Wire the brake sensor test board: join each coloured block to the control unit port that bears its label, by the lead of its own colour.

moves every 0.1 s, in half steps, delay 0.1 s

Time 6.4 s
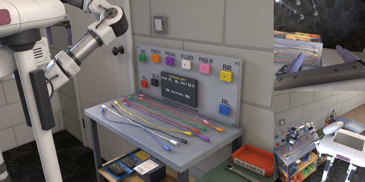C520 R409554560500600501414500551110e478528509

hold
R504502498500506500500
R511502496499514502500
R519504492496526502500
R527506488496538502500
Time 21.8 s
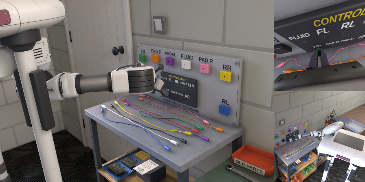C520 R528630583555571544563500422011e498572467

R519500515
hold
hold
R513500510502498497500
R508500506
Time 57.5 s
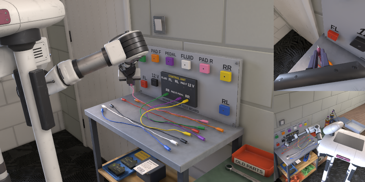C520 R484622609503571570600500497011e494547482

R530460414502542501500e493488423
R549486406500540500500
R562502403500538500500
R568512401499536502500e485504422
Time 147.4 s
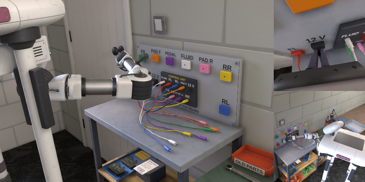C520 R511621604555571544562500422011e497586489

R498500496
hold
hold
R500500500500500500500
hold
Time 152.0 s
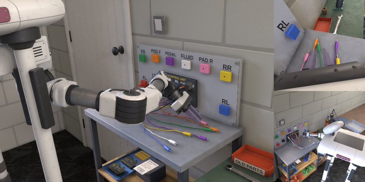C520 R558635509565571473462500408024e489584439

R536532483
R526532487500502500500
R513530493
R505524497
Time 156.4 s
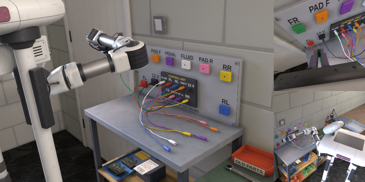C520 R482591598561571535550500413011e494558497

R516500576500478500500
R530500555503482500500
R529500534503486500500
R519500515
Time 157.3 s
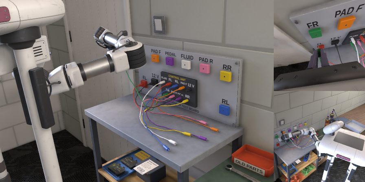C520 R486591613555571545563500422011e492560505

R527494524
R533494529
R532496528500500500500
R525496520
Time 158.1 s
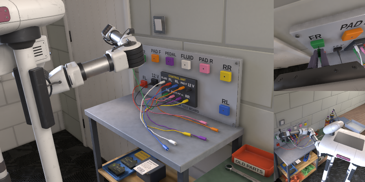C520 R495590621555571544563500422011e491560509

hold
hold
hold
R508500506
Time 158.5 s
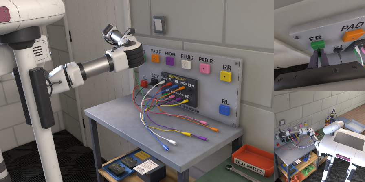C520 R495590621555571544563500422011e491560509

R514500511501502498500
R519500515502502497500
R519500515502500497500
R517498514
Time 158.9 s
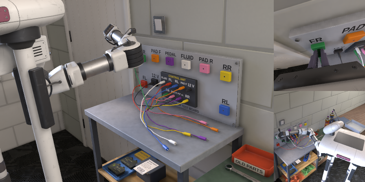C520 R497590623555571544562500422011e490560510

hold
hold
R511500509
R506500505504500498500
R502500501
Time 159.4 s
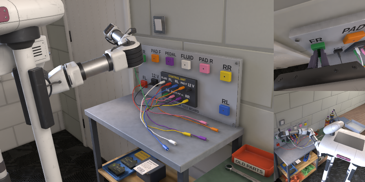C520 R497590623555571544562499422011e490560510

R498500499501500498500
R497500498
R497500498500500500500
hold
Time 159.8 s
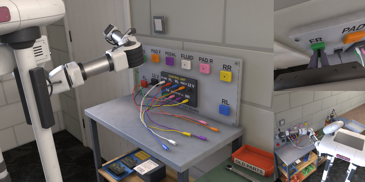C520 R497590623555571544562500422011e491560510

hold
R500500500500500500500
hold
hold
hold
R498500499500500500513
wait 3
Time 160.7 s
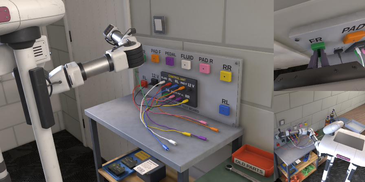C520 R497590623556570545563500422011e491560510

hold
hold
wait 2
R492484494499500502500
R484468485
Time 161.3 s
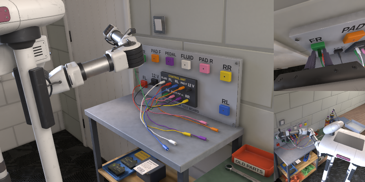C520 R497590622556570545563500422024e491560510

R479452468500504500500
R484446449500510500500
R501458424500520500500
R522476405500528500500
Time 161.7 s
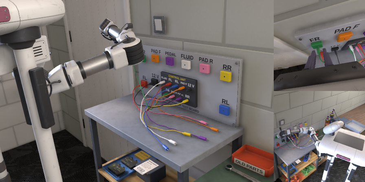C520 R493581616557571543560500420024e491555506

R535490395500534500500
R540494392499538502500
R542498390497538500500
R542498390498538499500e502464427
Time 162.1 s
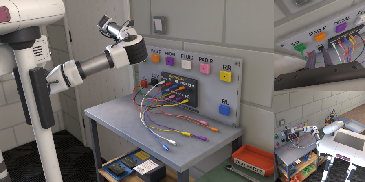C520 R499578595565571529541501409024e494552494

R542498390500538500500e497460426
R540496389500538500500
R539498390499536502500
R539498390499536502500e486466428
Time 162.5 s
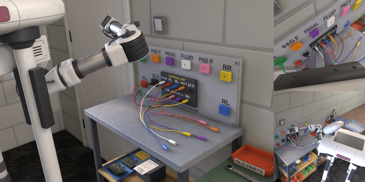C520 R507577575570570513518501402024e494546479

R540500392499538502500e482462429
R541504394498538499500
R546516401500536500500
R551526407499534502500
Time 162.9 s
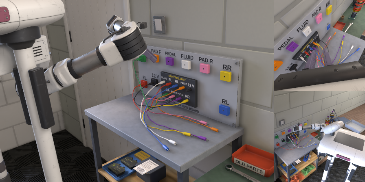C520 R516577550570571492489500401024e491541465

R550536417499532502500
R553546427498532499500e489492468
R554554438498528499500e492492478
R554558448500526500500e500510487
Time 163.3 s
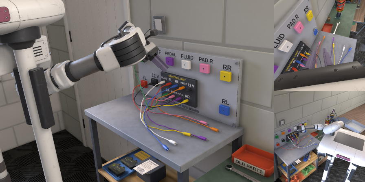C520 R527585532566571476465500406024e490543455

R554564458500522500500
R555568467500520500500
R551570474500518500500
R550572479500518500500
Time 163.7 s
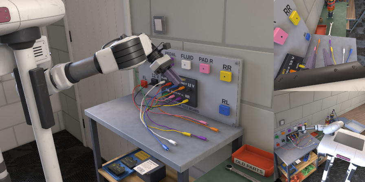C520 R539598523561571464450500413024e491547453

R551572481500516500500
R551572481500516500500
R549572480500516500500
R551572481501516498500
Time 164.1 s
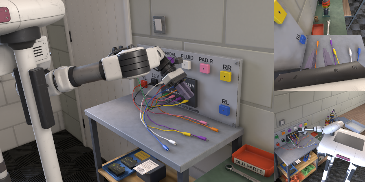C520 R550613518556571457439500421024e494556457

R549570480500514500500
R548566482500514500500
R537552486500512500500
R525536492501508498500
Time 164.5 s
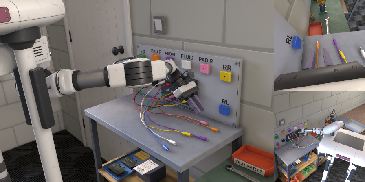C520 R561628514550571451431499428024e496565461

R512518494
R504506498
hold
hold
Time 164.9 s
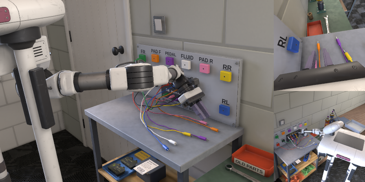C520 R564633513549571449428500431024e497569463

R509508492
R521516483
R531526474
R535528472
R529532477
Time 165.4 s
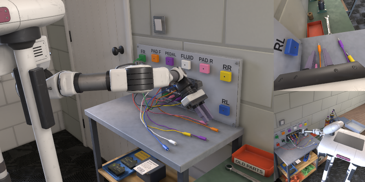C520 R567635511549571450428500430024e497570462

R518532487
R508530493
R501524498
R500514500
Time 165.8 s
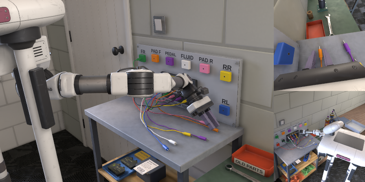C520 R572642507549571449428500430024e497574462

hold
hold
R499504502499502502476
hold
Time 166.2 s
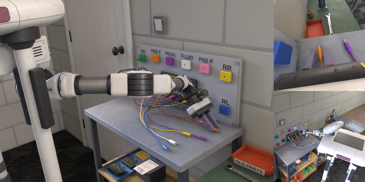C520 R572643507549571449428500430023e497575463

hold
R497504500
hold
hold
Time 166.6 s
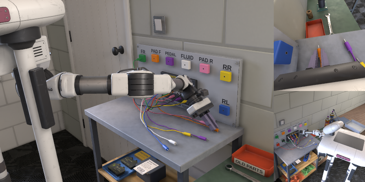C520 R572643507549570449428500431011e497575463

hold
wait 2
R491488495502498501500
R479470494502496501500
R468444502500488500500
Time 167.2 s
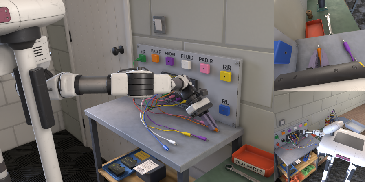C520 R571642506549571449428500430011e497574462

R455430515500480500500
R446422526500472500500
R440420534500466500500
R436418539500462500500
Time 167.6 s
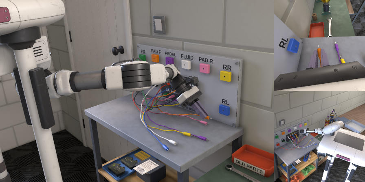C520 R561627510557571458441500420011e495565454

R434420542500462500500
R434424547500464500500
R431430555499464502500
R429438564499466502500
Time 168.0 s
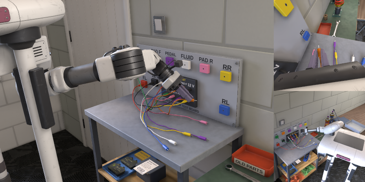C520 R547611519566570475464500407011e490553446

R430446569500466500500
R429456576502468501500
R428464581502470501500
R428468584500470500500
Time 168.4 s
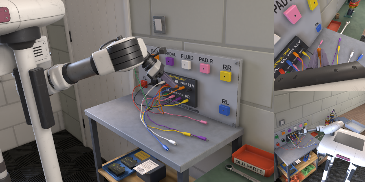C520 R532600534570571491488500401011e489546448

R428470584500470500500
R428470584500472500500
R428470584500472500500
R427470585500470500500e518516555
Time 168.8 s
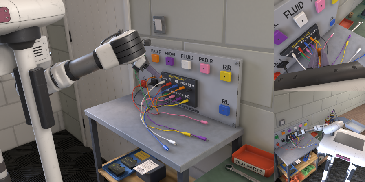C520 R516594551571570506508500400011e490542457

R429474586500470500500e520526559
R429478589502468501500e511512563
R433482590500466500500
R451488591500464500500
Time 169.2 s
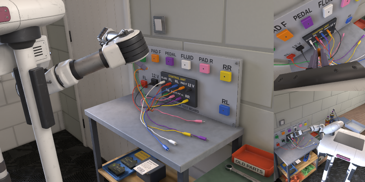C520 R501589569567571522531500405011e493545469

R473496588502462501500
R505500578502464501500
R529500564502468501500
R535498546500474500500
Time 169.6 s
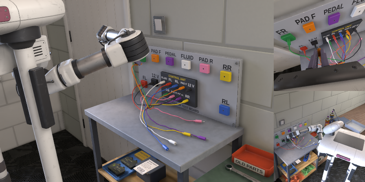C520 R496588585561571536552500414011e494546479

R529500531501482498500
R517500514
hold
hold
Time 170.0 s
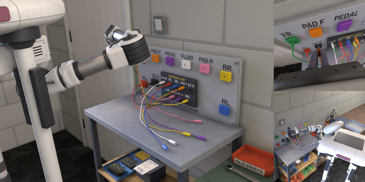C520 R502588592555571544563500422010e495549478

R500500500
R503500502
R514498511
R527494521
R532494528
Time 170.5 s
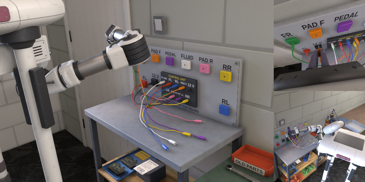C520 R503587593556570544562500422010e495549479

R532496528
R527498521
R519498515
R514498511
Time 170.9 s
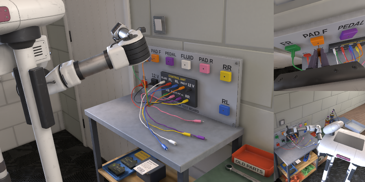C520 R509587598556571544562499422010e495550483

R511498509
R508500506
hold
hold
